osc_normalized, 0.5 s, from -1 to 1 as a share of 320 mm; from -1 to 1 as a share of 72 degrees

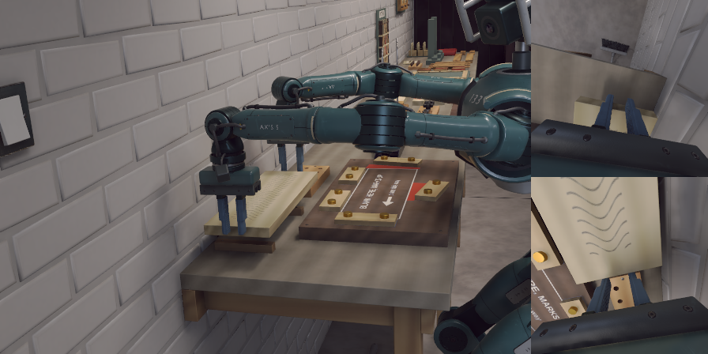R 573 -46 84, 0 -4 -100, 100 -1 0, 32. L 573 393 83, -1 2 -100, 100 0 -1, 22. Base. Camera 114 1540 523, 31 -91 -27, -95 -30 -6

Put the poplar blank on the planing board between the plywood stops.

[-0.238, -0.236, 0.011, 0.000, 0.000, 0.000, 0.42, -0.238, -0.231, 0.013, 0.000, 0.000, 0.000, 0.59, 0.000, 0.000, 0.000]
